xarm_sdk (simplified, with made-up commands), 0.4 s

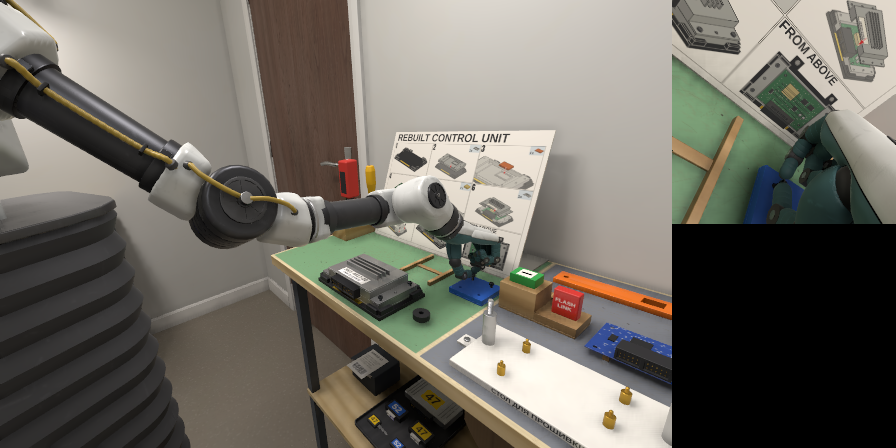R 550 -578 19, 1 -20 -98, 88 -46 10, 0, tips 17 35 106, 19 54 108, 7 43 70, -10 40 62, -22 40 56. Base. Camera -78 -693 356, 78 54 -32, 55 -83 -9
arm.set_servo_cartesian([549.9, -578.0, 18.8, 174.1, 10.0, 61.7])
arm.set_gripper_position(0)
arm.move_thumb(17.1, 34.7, 106.2)
arm.move_index(18.8, 54.0, 107.7)
arm.move_middle(6.7, 43.4, 69.8)
arm.move_ring(-9.8, 40.2, 62.0)
arm.move_little(-21.5, 39.5, 55.9)
base.move(0.0, 0.0, 0.0)

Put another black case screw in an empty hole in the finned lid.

arm.set_servo_cartesian([549.7, -578.0, 35.6, 174.1, 9.9, 61.7])
arm.move_thumb(18.1, 37.8, 105.0)
arm.move_index(18.7, 52.3, 106.9)
arm.move_middle(6.6, 43.3, 69.4)
arm.move_ring(-9.9, 41.0, 61.4)
arm.move_little(-21.4, 40.3, 55.2)
